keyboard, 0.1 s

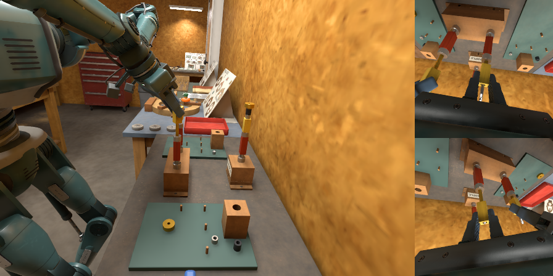R -69 159 524, 49 80 36, -60 0 80, 19. L -74 185 626, 60 80 -6, 10 0 100, 19. Base. Camera 1203, 3 40 92, 100 -7 0

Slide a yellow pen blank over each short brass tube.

R> x6 L> f4 q3 x6
